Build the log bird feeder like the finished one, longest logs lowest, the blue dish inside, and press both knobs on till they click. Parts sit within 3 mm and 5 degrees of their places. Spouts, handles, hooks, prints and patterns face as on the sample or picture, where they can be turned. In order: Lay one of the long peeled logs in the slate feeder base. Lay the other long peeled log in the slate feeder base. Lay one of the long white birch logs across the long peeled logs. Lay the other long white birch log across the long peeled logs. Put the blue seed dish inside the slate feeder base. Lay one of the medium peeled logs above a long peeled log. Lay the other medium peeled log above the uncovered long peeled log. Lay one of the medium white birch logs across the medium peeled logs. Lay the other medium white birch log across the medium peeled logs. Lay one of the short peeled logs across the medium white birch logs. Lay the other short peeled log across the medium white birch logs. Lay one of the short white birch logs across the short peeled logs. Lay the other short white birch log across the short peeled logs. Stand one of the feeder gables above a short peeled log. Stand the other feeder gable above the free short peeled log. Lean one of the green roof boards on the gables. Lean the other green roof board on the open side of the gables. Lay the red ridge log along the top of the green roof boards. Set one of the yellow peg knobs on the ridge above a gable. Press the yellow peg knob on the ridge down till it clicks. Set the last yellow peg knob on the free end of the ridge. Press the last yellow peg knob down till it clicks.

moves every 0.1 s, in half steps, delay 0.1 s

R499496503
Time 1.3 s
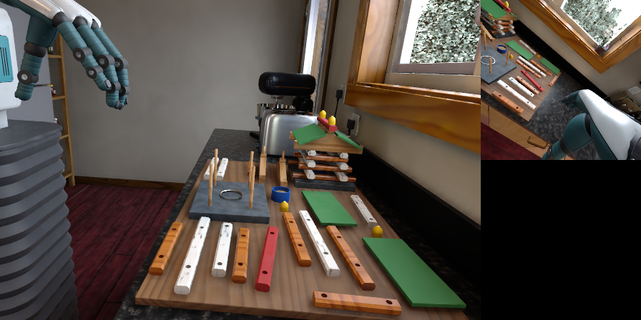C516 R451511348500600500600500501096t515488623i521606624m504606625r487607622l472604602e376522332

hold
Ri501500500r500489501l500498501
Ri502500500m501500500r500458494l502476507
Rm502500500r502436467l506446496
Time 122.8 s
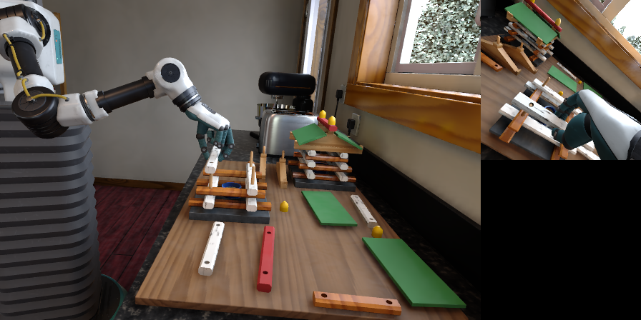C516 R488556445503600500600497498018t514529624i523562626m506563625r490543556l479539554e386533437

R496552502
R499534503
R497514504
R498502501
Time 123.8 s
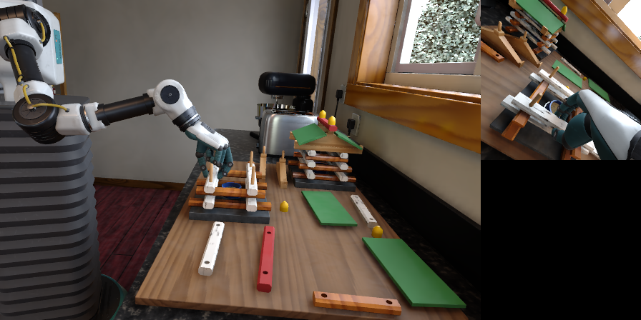C516 R488566445504600500600496498020t514528625i524562626m507563625r490543556l479539554e384537440

Rt500494500i500510500m500508500r500499502l500500501
Ri500508500r500499504l500500502
Rt501499500i500504500m500504500r500499503l500501504
Rr500499506
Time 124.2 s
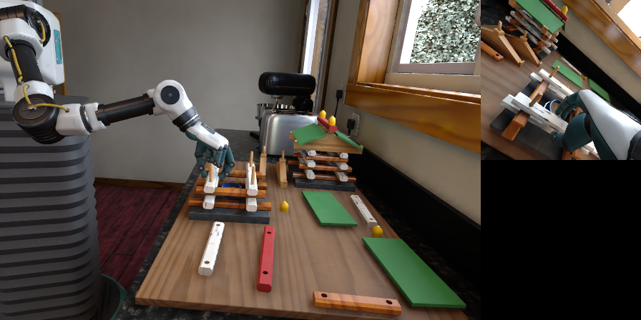C516 R488567445504600500600496498033t514522625i524571626m507570626r490542558l479539555e384537440

R497488504r500499505l500500503
R497472504r500499505
R499454503i500499500r500500502l500500502
R499438503r500500502
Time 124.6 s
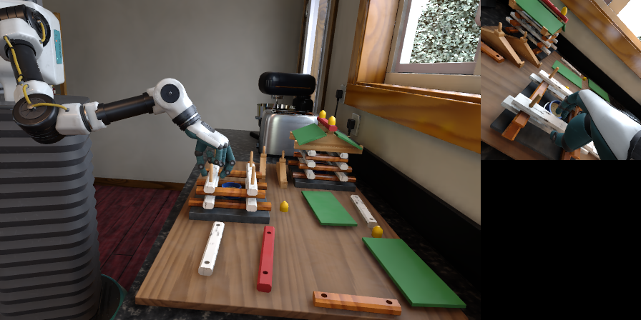C516 R488565445504600500600496498033t515523625i524571626m507571626r490540564l478539559e384536440

R506428517500504500500
R519426542501510502500
R535436569501516502500
R546456591500520504500
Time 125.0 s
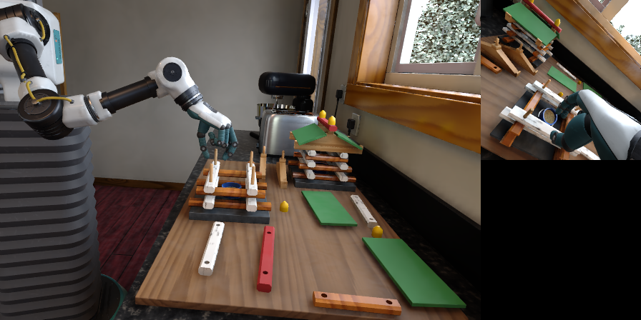C516 R490552448504600500600496495033t515523625i524570626m507571626r490540566l478539560e389534442

R550474598500522504500
R545486594499522503500
R535494572498516501500
R521498550498512501500
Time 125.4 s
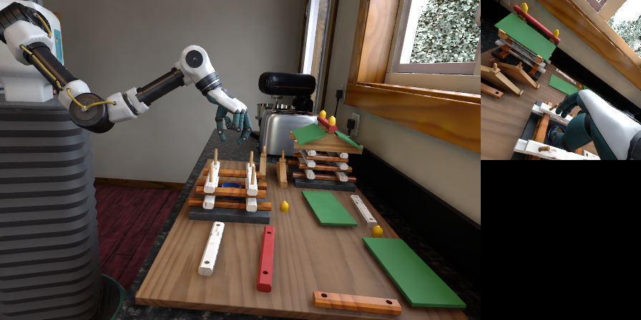C516 R499546466501600501598499481033t515523625i524570626m507571625r490540566l478539560e404535468

R511498526
R504498512500504500500
R500496504
R497496504500500500500
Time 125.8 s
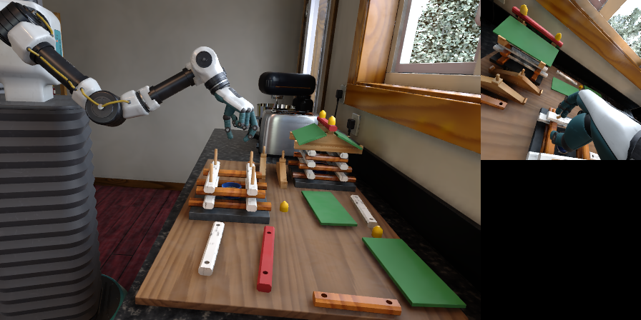C516 R503547472500600500597500476033t515523625i524570626m507571626r490540566l478539560e407534478

hold
B501500501
B506502509
B516505522
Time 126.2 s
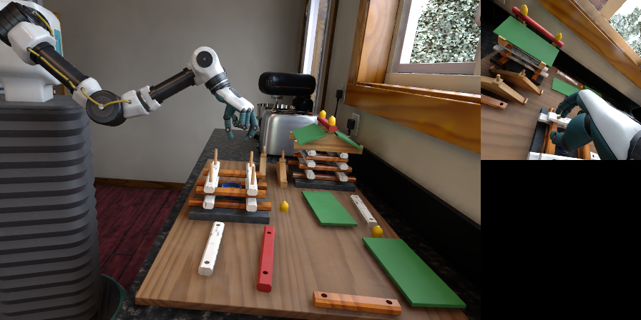C516 R503546473500600500597500476033t515523625i524570626m507571626r490540566l478539560e408534478

B527508537
B534510546
B535511548
B531510542
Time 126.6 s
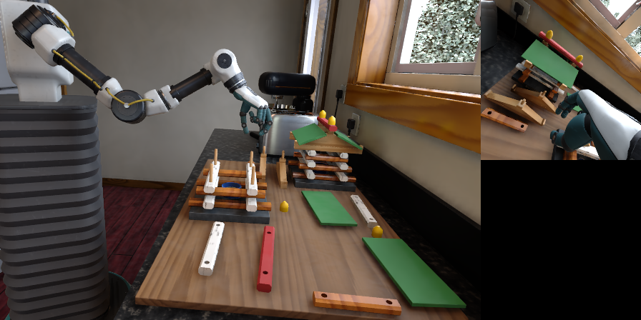C516 R518547499500600500599500486033t515523625i524570626m507571625r490540566l478539560e420534492

B521507530
B510503514
hold
hold
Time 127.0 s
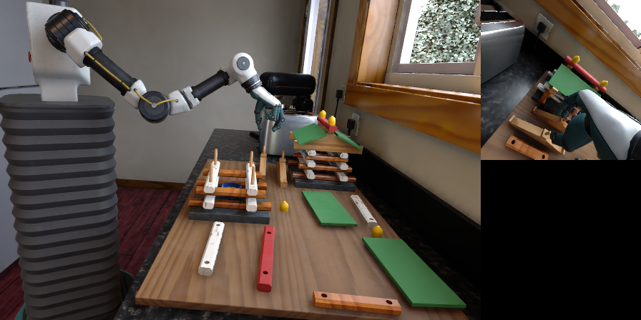C516 R527547519500600500600500494033t515523625i524570626m507571626r490540566l478539560e431534505

hold
hold
hold
hold
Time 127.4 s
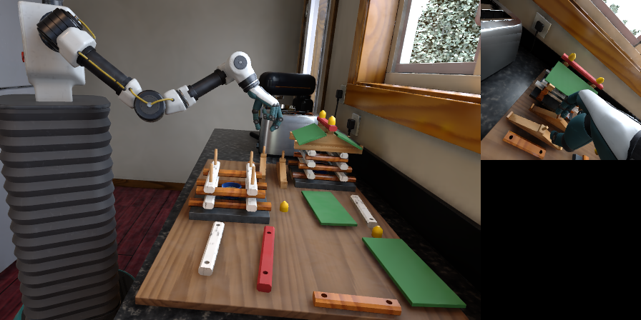C516 R525547517500600500600500493033t515523625i524570626m507571626r490540566l478539560e431534505

hold
hold
hold
hold
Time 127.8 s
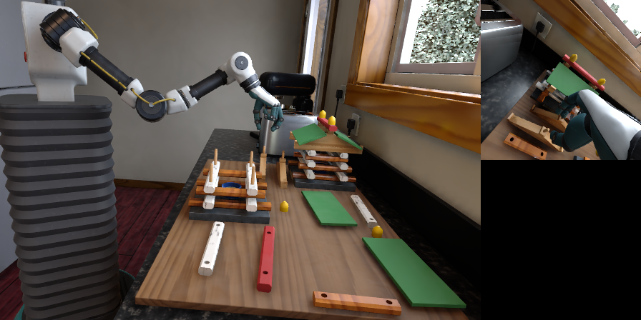C516 R526547517500600500600500493033t515523625i524570626m507571626r490540566l478539560e431534505

R499512503
R499528503
R497550504
R496558502
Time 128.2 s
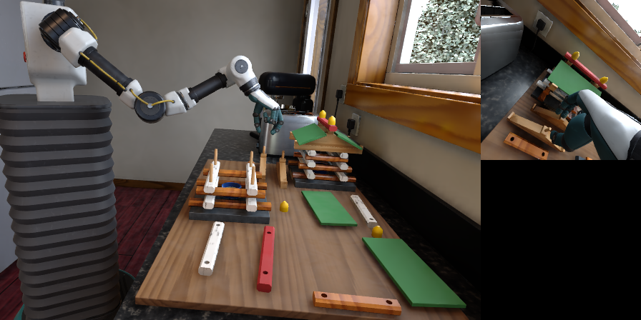C516 R526550517500600500600500493033t515523625i524570626m507571626r490540566l478539560e430535505

R496554502
R497536499
R497518499
hold
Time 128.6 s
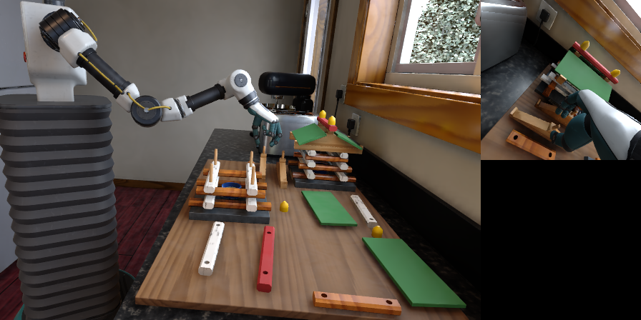C516 R526561517500600500600500493033t515523625i524570626m507571625r490540566l478539560e427538505

hold
R496496502
hold
R496502502
R498514501
R498528501
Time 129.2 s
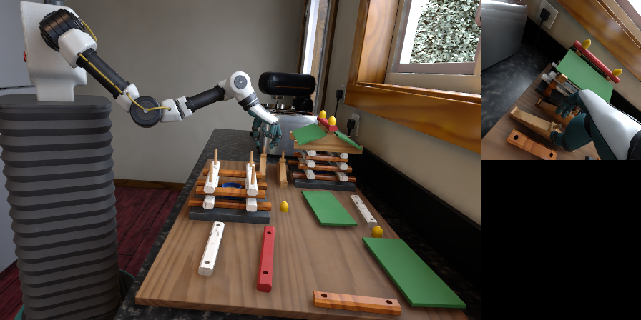C516 R526562517500600500600500493033t515523625i524570626m507571626r490540566l478539560e427539504

R498540501
R496540502
R496536502
R496528502
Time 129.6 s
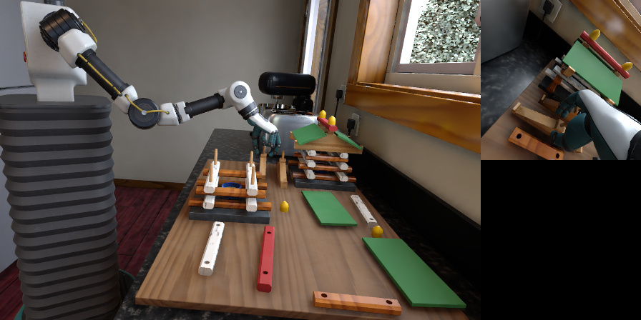C516 R526570517500600500600500493033t515523625i524570626m507571626r490540566l478539560e425540505

R496524502
R496514502
R498504501
R498498501
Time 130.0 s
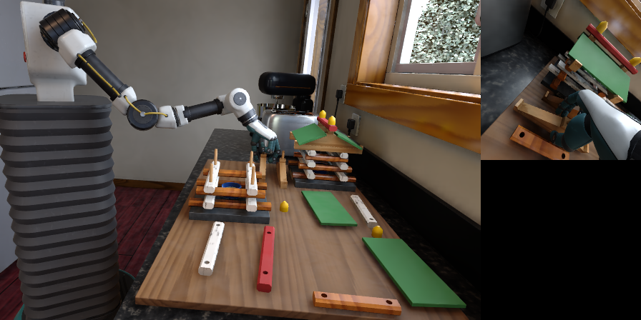C516 R526575517500600500600500493033t515523625i524570626m507571626r490540566l478539560e424541505

hold
hold
Rt500506500i500493500m500494500
hold
Rt500506500i500492499m500494500
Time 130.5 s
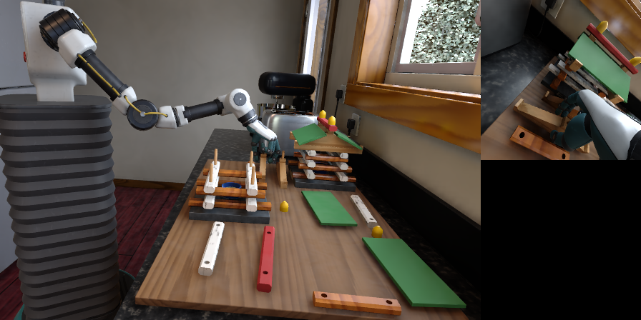C516 R526575517500600500600500493027t515526625i524567626m507568626r490540566l478539560e424541505

Rt500505500i500492499m500494500
Rt500505500i500493500m500494500
Rt500500499i500499500m500494500
Rt500505499i499497499m500498499
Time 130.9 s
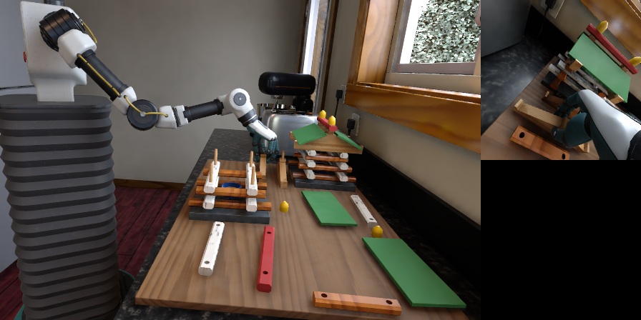C516 R526575517500600500600500493017t515529625i524561626m507561626r490540566l478539560e424541505

Rt501515496i499493497m499495497r500500498l501500498
Rt502524492i498489496m499492495r500500497
Rt502525491i498488496m499490495l501500497
R499492503t503525491m499489495r500500497
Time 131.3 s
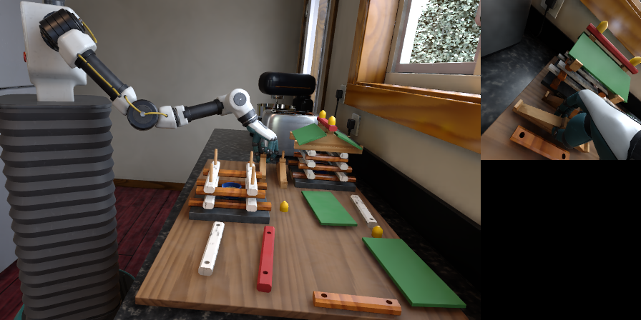C516 R526575517500600500600500493015t515531624i524560626m506561625r490540564l479539558e424541505

R504488507i498487495r500500497l501500497
R513488512r500500497
R520492517r500500497l500500498
R523494519r500500497l500500498
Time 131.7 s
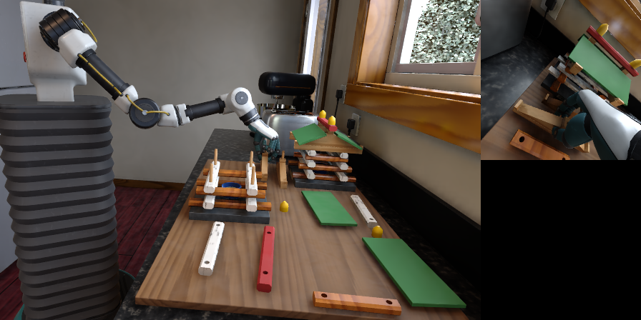C516 R528574519500600500600500493015t515531624i524560626m506561625r490540561l479539555e425540506

R523494522
R522494520r500501498l500501498
R521494519
R516496514
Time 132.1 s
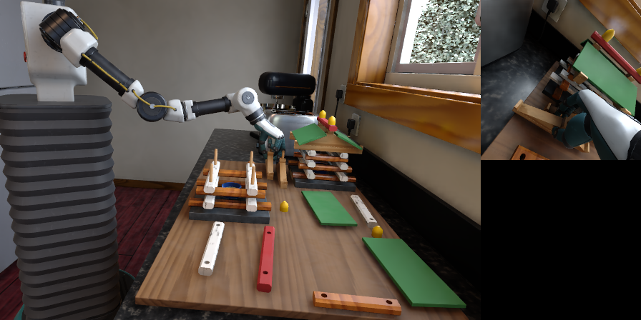C516 R533574523500600500600500493015t515531624i524560626m506561625r491540558l479540553e429535511

R508502507r499501499l500501499
R502502504
hold
R496494502r500501499l500501499
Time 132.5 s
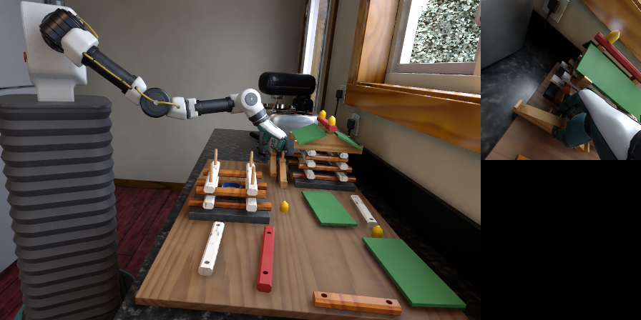C516 R535575524500600500600500493015t515531624i524560626m506561625r490541557l478541552e432532514

hold
R496496502
Rt502518494i498490497m500492497
Rt501506498i499497499m500497499
Rt500499500i500501500m500501500
Rt500497500i500503500m500503500
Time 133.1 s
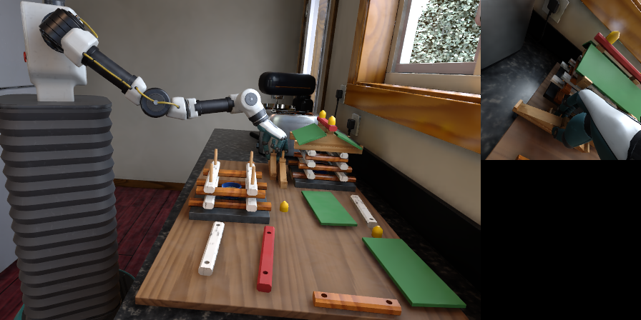C516 R535575524500600500600500493015t515530624i524560626m506561625r490542556l478542551e432532514

Rt500496500i500505500m500505500
Rt500492500i500511500m500509500r500499504l500500503
Rt500494500i500508500m500507500l501498505
Rt500498500r500499507l501498506
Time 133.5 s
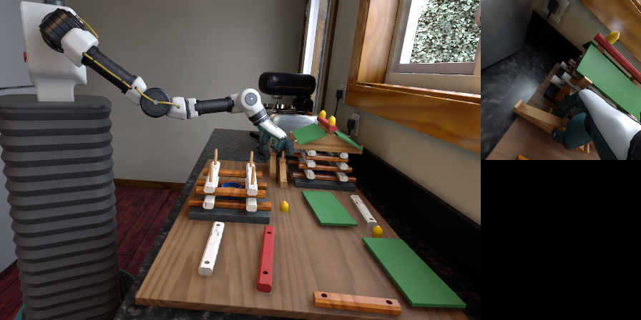C516 R535575524500600500600500493026t515525625i524566626m506566625r490542557l478542551e432532514

Rr500499505l500499503
Ri500499500r500499505l500500502
R496494500r500500502l500500502
R496480500r500500502
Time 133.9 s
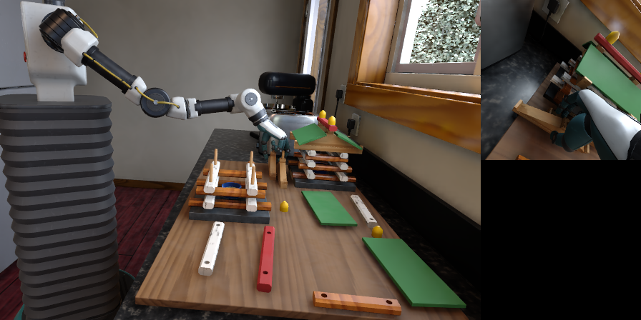C516 R536575524500600500600500493033t515523625i524571626m506571625r490540564l478540557e432532514

R496462500
R498444501l500499501
R496434500
R488438495
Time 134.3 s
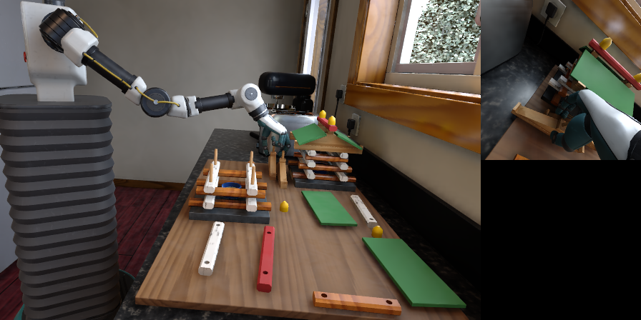C516 R535569524500600500600500493032t515523625i524570626m506571625r490540566l478540559e432531514

R477448489
R457462482
R440472475500498500500l501500500
R423498472499496498500
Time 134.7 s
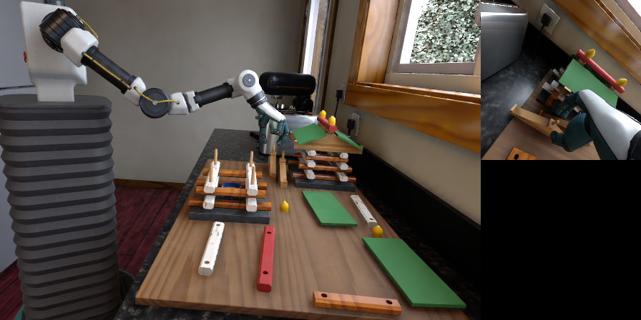C516 R532559522500600500600500493032t515523625i524570626m506571625r490540566l478539559e431533511

R420524476499494498500
R436556488499494498500
R461570498
R482566505500498500500
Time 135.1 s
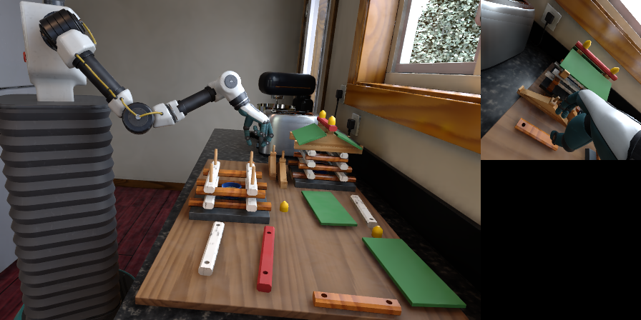C516 R518563517502600500600498497032t515523625i524570626m506571625r490540566l479539559e420545500

R495546503
R498520501
R498506501
hold
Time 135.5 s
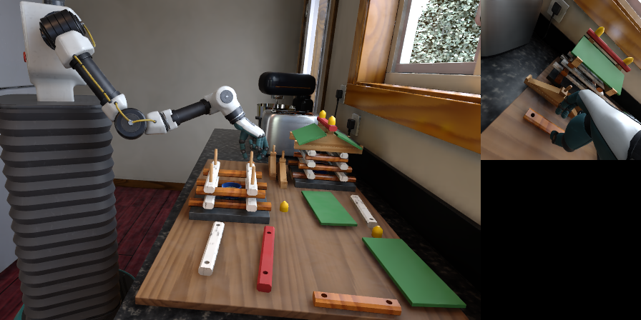C516 R516574518502600499600498497032t515523625i524570626m506571625r490540566l479539559e416548500

hold
hold
R496510502
R496524502
R496534500
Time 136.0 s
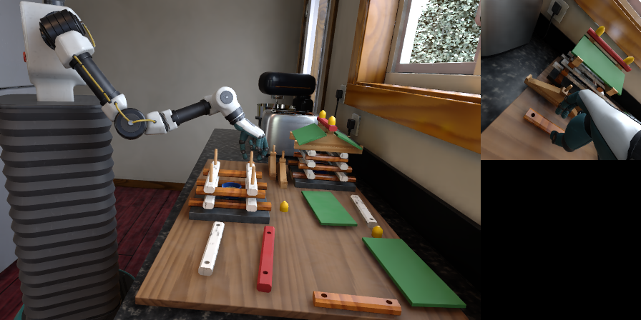C516 R516574518502600500600498498032t515523625i524570626m506571625r490540566l479539559e416548500

R498532501
R496530502
R496524502
R496514500
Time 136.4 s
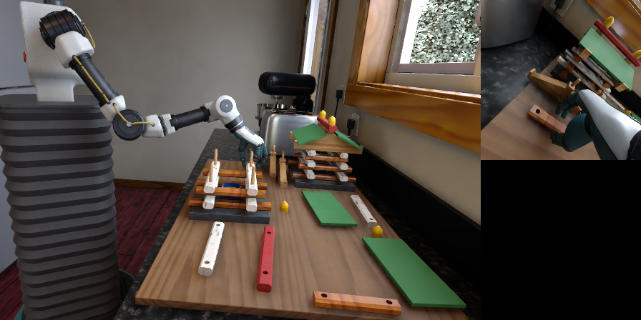C516 R516581518502600500600498498032t515523625i524570626m506571625r490540566l479539559e414550500

hold
hold
hold
Rt500505500i500494500m500495500
hold
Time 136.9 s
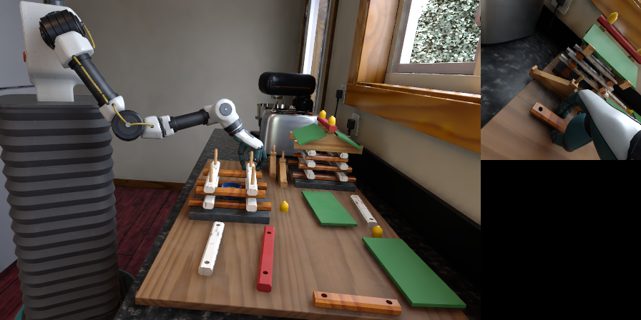C516 R516583518502600500600498497032t515524624i524570626m506571625r490540566l479539559e413550500

Rt500506500i500493500m500495500
Rt500506500i500493500m500495500
Ri500495500m500495500
Rt500501499i500499499m500495499
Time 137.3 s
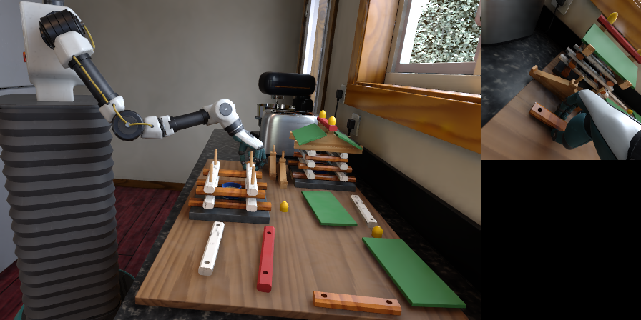C516 R516583518502600500600498497022t515527625i524563626m506565626r490540566l479539559e413550500

Rt500507498i499494498m500498499
R498498501t501517495i498490497m500494497r500500498l500500498
Rt502525492i498487496m500491496r500500497
Rt503526492i498487496m500490496l501500497
